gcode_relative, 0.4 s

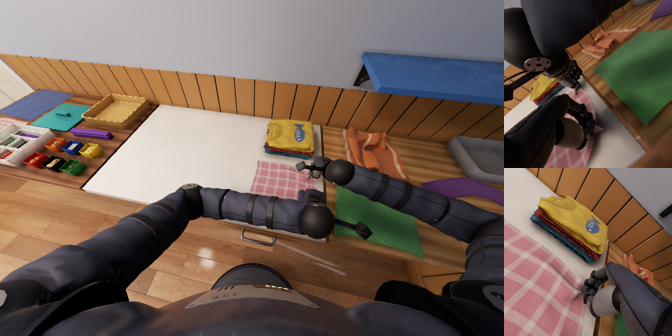R 504 -250 813, 5 -1 -100, 98 -21 6, 0, tips 16 49 119, 23 58 124, 6 55 122, -9 40 60, -21 40 54. L 342 -199 839, 1 -8 -100, -94 34 -4, 0, tips 17 -44 122, 24 -56 125, 6 -51 123, -11 -43 56, -22 -42 51. Base. Head 0 53. Camera 123 0 1377, 60 0 -80, 0 -100 0

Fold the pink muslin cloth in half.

T1 G91 G1 X-2.0 Y0.7 Z-0.6
T1 M100 (thumb) -0.1 2.8 -0.7
T1 M100 (index) -0.1 -2.4 -0.6
T1 M100 (middle) -0.8 -2.4 0.6
T1 M100 (ring) 0.1 0.9 -1.6
T1 M100 (little) -0.3 1.1 -2.0
T2 G91 G1 X0.0 Y0.0 Z0.0 A0.0 B0.0 C0.0 S0.4
